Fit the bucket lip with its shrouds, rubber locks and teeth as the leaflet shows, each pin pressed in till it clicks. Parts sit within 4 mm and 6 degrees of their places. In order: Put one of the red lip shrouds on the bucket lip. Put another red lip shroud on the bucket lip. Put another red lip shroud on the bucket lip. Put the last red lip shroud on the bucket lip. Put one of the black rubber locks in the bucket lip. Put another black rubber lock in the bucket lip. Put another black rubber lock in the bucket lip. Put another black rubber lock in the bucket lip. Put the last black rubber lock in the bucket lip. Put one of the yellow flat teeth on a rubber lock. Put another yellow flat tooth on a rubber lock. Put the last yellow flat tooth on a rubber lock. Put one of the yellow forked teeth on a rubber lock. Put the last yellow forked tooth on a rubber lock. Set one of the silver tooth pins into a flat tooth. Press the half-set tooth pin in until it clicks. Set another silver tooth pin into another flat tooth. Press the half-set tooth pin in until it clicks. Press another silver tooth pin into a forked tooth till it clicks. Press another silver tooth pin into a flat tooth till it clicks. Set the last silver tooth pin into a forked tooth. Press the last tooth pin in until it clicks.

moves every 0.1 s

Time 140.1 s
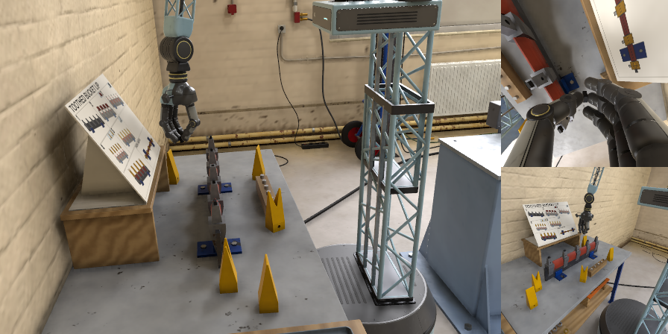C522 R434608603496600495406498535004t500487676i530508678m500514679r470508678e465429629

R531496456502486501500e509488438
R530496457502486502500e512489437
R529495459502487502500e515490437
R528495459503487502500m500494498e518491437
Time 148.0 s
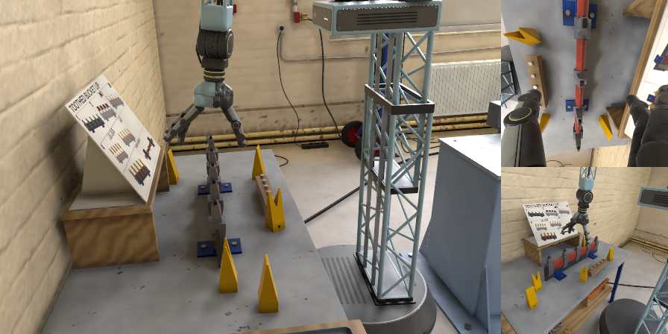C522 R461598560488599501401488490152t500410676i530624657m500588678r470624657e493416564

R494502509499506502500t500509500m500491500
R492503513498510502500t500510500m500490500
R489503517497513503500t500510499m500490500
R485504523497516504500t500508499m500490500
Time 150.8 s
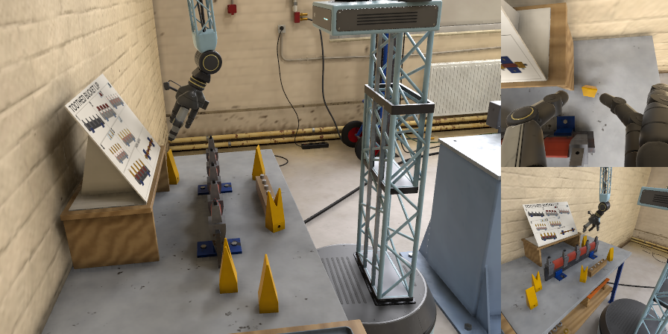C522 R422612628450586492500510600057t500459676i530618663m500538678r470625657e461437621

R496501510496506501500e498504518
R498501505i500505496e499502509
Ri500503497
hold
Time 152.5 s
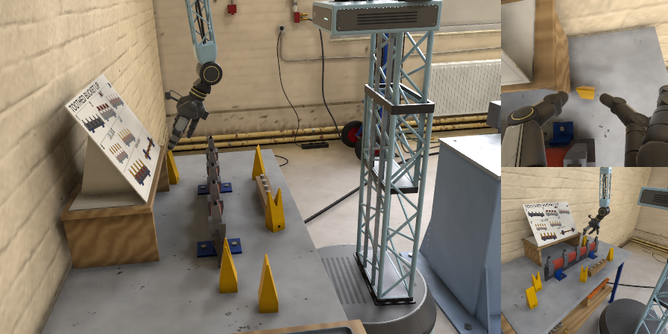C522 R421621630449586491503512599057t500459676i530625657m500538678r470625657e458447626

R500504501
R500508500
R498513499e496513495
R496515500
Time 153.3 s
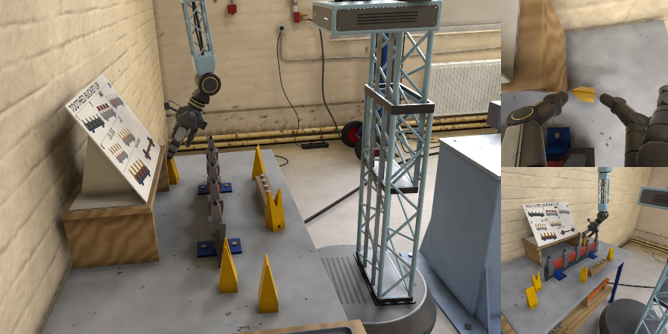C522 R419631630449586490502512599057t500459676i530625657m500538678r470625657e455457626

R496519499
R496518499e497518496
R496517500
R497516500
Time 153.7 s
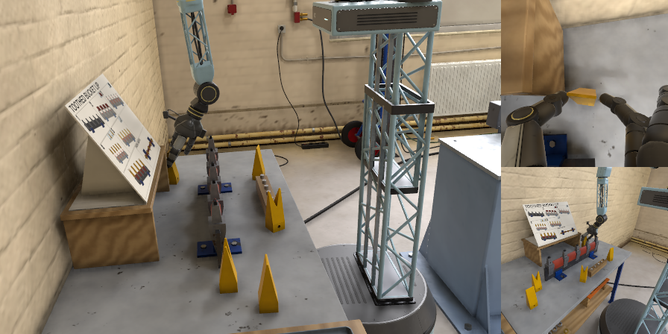C522 R418639629449586490502512599057t500459676i530625657m500538678r470625657e454464625

R497513500
R499512500
hold
hold
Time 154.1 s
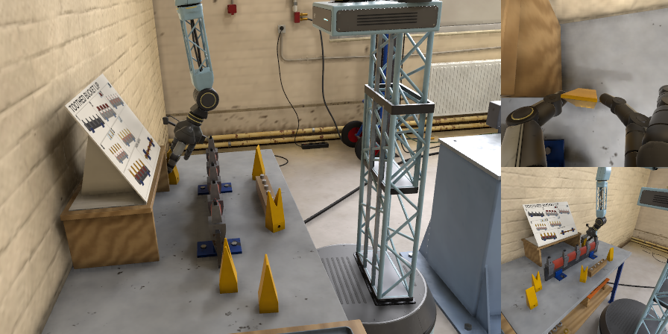C522 R417643629449586490502512599057t500459676i530625657m500538678r470625657e453469626

R500500500
hold
hold
Rt500504500m500496500
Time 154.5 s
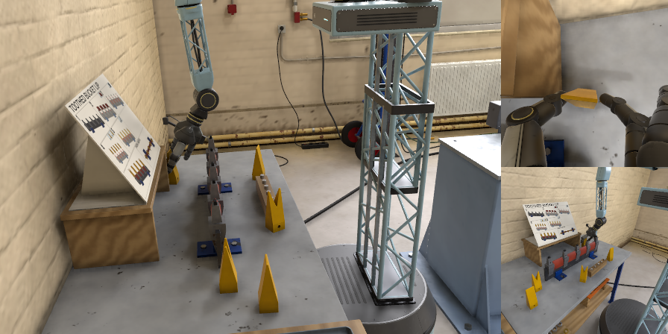C522 R417644629449586491502512599056t500459676i530625657m500538678r470625657e453469626

Rt500505500m500494500
Rt500505500
Rt500505500m500494500
Rt500505500m500494500
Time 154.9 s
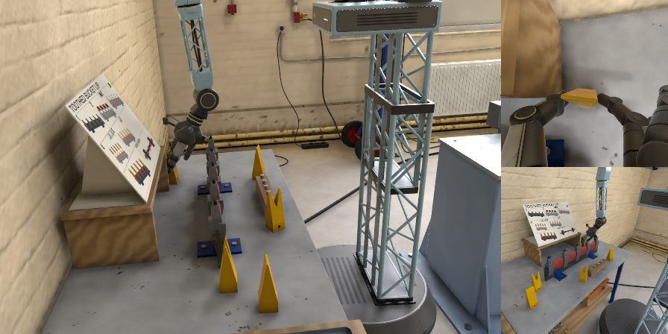C522 R417644629449586491502512599044t500464676i530625657m500531678r470625657e453469626

Rt500505500m500494500
Rt500505500m500499500
Rt500505499i500499501m500492498r500499501
Rt500515495i500494505m500476491r500494505
Rt500524491i500493506m500461483r500493506
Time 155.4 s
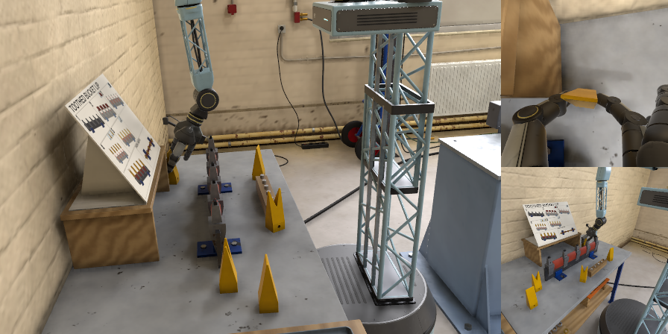C522 R417644629449586491502512599037t500468676i530622660m500529678r470622659e453469626

R500497500t500527489i500492506m500458480r500492506
R501493500t500527490i500492506r500492506
R502487500500500500500i500492506r500492506
R503483501i500492505m500458480r500492505
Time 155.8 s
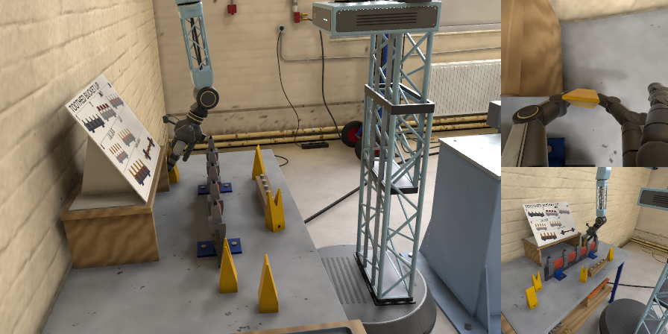C522 R417641629449586491502512599036t500469675i530612667m500528678r470612667e453467626

R503480501i500492505r500492505e503481497
R505478500i500492505r500492505
R505476500i500492505r500492505
R506475501i500492505r500492505
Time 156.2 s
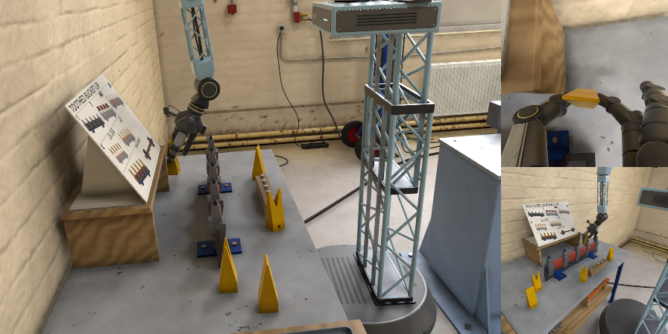C522 R419633629449586491502512599036t500469675i530602673m500528678r470602673e455460625

R506477502i500493503r500493504
R506477501
R505477500
R505476500i500498501e506479498
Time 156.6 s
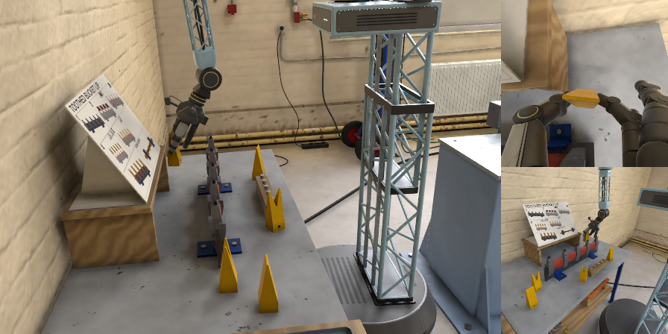C522 R421625630449586491502512599036t500469675i530596675m500528678r470597676e457451626

R504477500
R503478500
R501479500
R501480501
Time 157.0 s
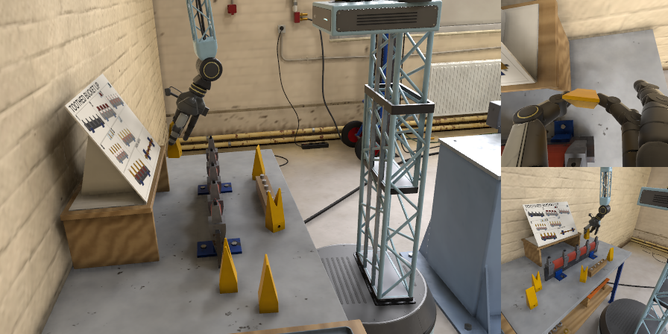C522 R422617630449586491502512599036t500469675i530595676m500528678r470597676e459443626

R501482500
R502484500
R504486496
R510487491
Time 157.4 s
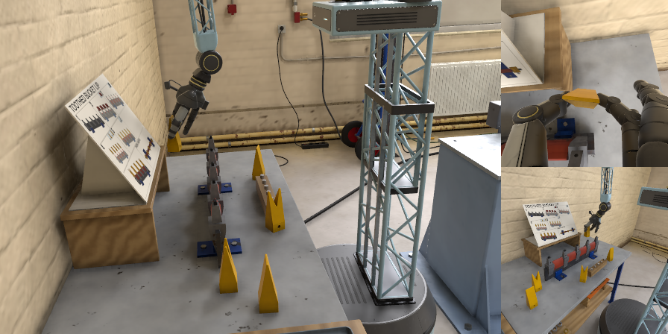C522 R423612629449586491502512599036t500469675i530595676m500528678r470597676e461437626

R519486482e505489479
R526483475501499500500
R530481470501497500500
R533480466502495500500
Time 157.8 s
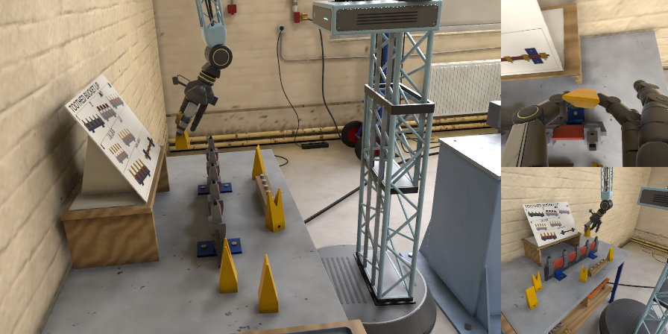C522 R433606619449586490500511599036t500469675i530595676m500528678r470597676e464432616

R534479463501494500500
R534479459501494500500e516482461
R533478459501494500500
R533477461502494500500
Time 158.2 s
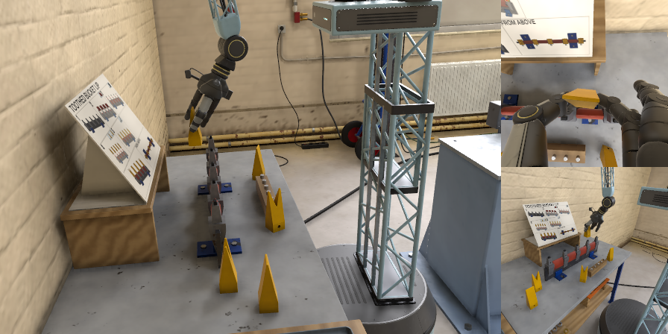C522 R446598603450586488491509599036t500469675i530595676m500528678r470597676e470425602

R532478467502495500500
R531481474501496500500
R526490482
R517501489500498500500e503506484
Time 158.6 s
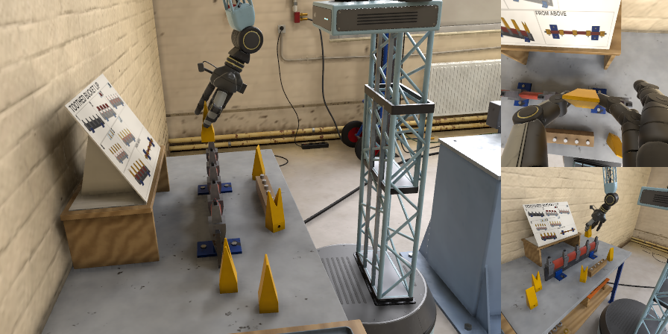C522 R457592593451586487487508599036t500469675i530595676m500528678r470597676e477418591

R509507495500499500500
R504505498
hold
hold
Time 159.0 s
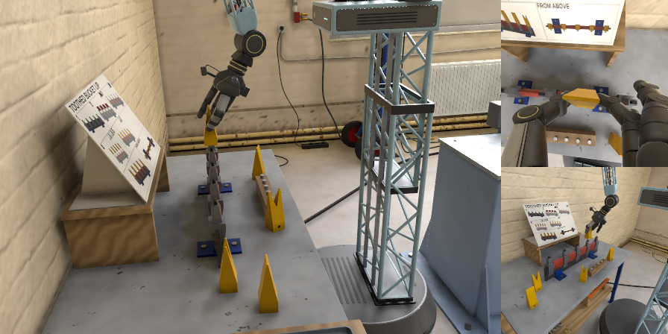C522 R459595592451586487486507599036t500469675i530595676m500528678r470597676e476422588

R501497501
R501499501
R501505501499499500500
R501511501
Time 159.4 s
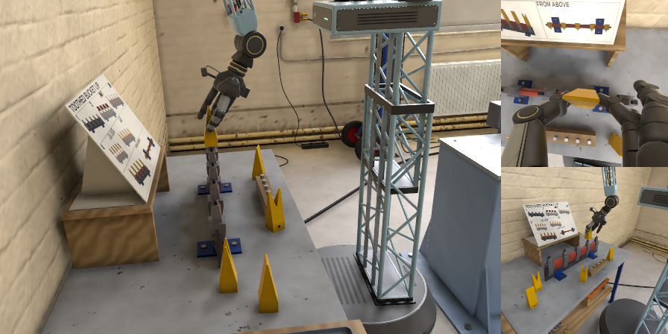C522 R459596593451586486485508599036t500469675i530595676m500528678r470597676e475423588

R500511501499499500500
R500507500
R500504500
R501504501
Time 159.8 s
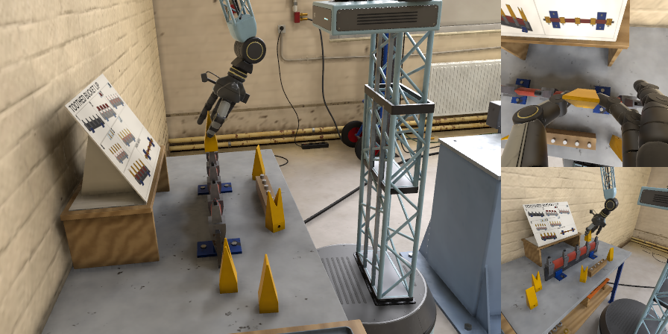C522 R459600592451586485485509598036t500469675i530595676m500528678r470597676e472427589

R501508501
R501512500
R501514500
R501514500e494518496
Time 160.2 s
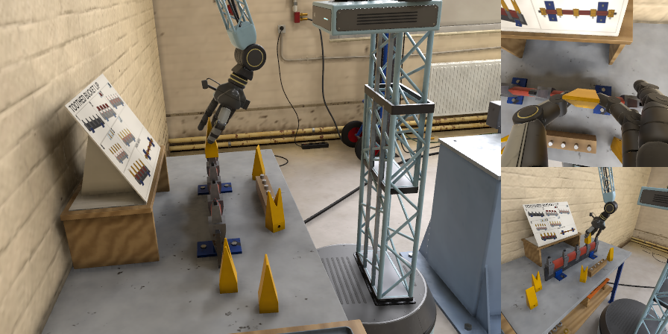C522 R459606592451586485485509598036t500469675i530595676m500528678r470597676e469433589

R501512501e495517497
R502510500e496515498
R501507500e497511500
R501505500e498509500
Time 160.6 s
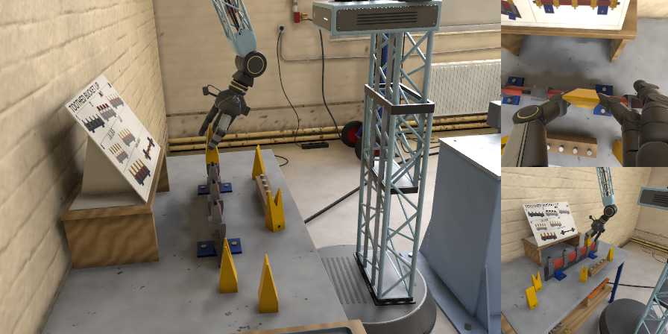C522 R459611592451586485485509598036t500469675i530595676m500528678r470597676e467439587

R501503501e499505499
Re499503499
hold
hold
R500498500
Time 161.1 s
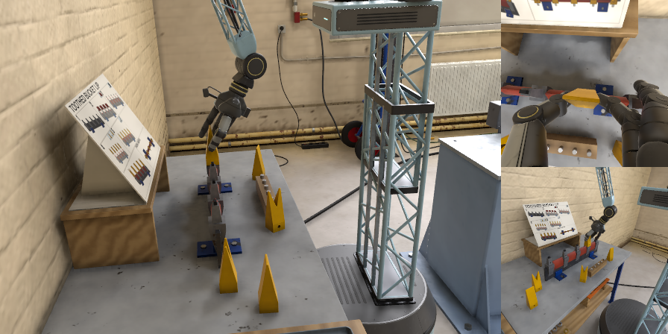C522 R459612593451586485485509598036t500469675i530595676m500528678r470597676e467441587

R500500500t500520494m500467487
R500500500t500507498m500488497
R501500500t500499500m500500501
Rm500501500
R500501500t500499500
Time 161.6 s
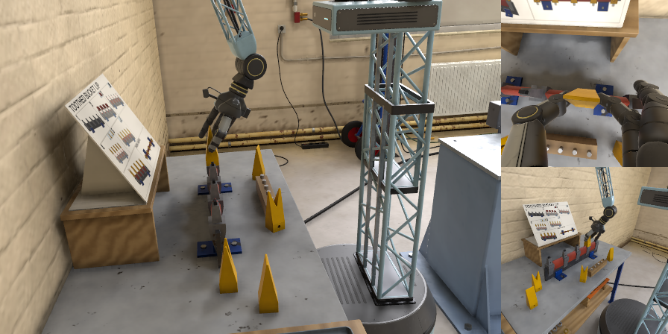C522 R459612592451586485485509598040t500467675i530595676m500530679r470597676e467441587

Rm500500499
Rt500497500m500502499
Rt500493500i500510495m500507499r500509495
R501498501t500491500i500517491m500509500r500516490
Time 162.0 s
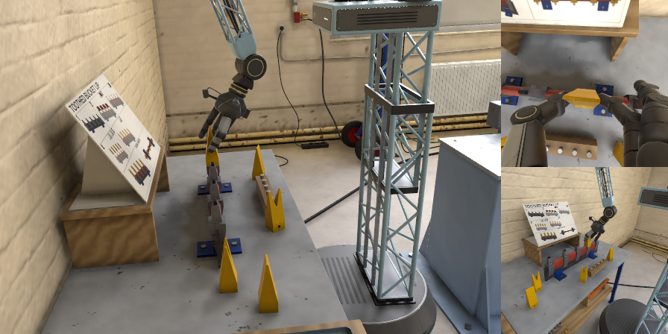C522 R459613592451586485485509598045t500465676i530597675m500533678r470598675e466441587

R501490501t500494500i500519488m500506500r500516490
R500480500t500498500i500516489m500502500r500516489
R500469500i500514490r500513490e514466503
R500463500r500509492e518458506
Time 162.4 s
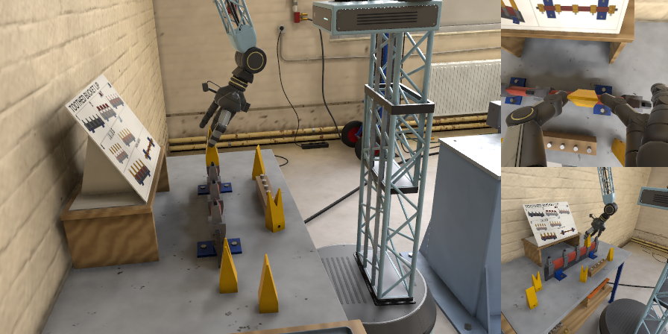C522 R459606593451586485485509598056t500459675i530619662m500539678r470619662e469434588

R499464503500502496500i500505496r500506495e521453512
R499473507500505491500i500502498e519457519
R505499517500507487500e503481525
R514523525500508484500e488507528
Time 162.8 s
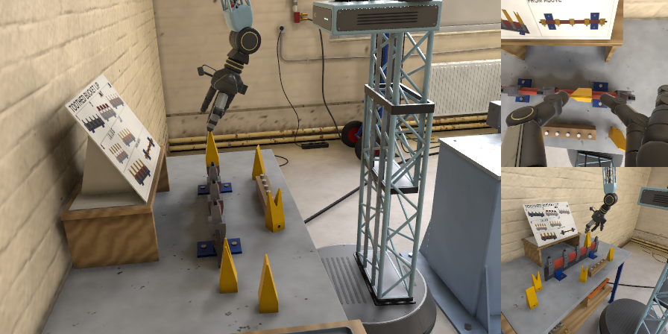C522 R459596595459590488491510599056t500459675i530624658m500539678r470625657e475419595

R526531534501508484500e481518532
R533523540501508486500e484515534
R540516542502508487500t500502500
R542516540502508487500
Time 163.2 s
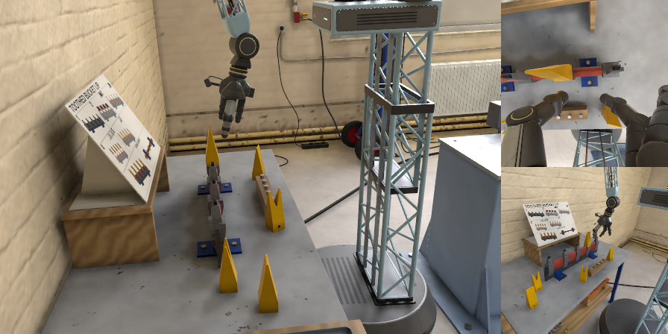C522 R472606610476597493504509600056t500459676i530624657m500539678r470625657e468425607

R541520536502508486500
R539524533502508487500
R536524528503507489500
R531522523503506490500e488526510
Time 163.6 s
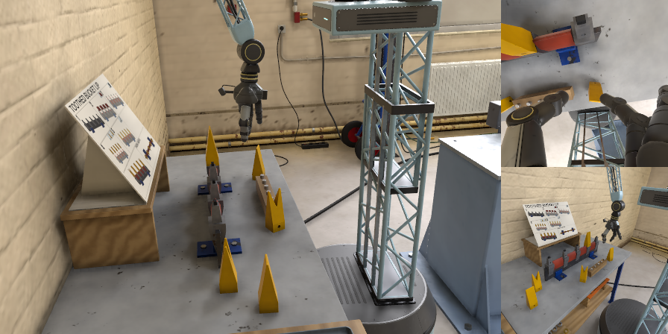C522 R488615624492600497516504599056t500459676i530624657m500539678r470625657e462435619

R523517516502504492500
R516512512502503494500
R509506508
hold
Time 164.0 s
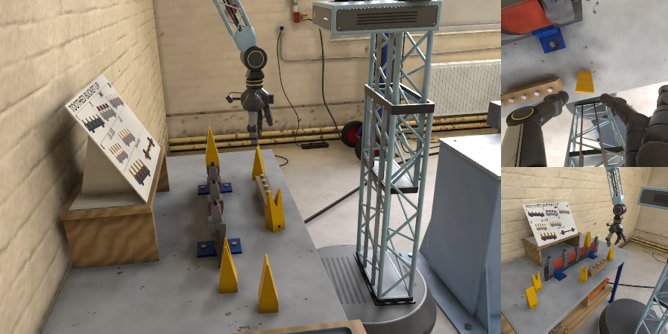C522 R495620629500600500521500598056t500459676i530624657m500539678r470625657e460441621

R501500500
hold
hold
R500509500t500501500m500499500
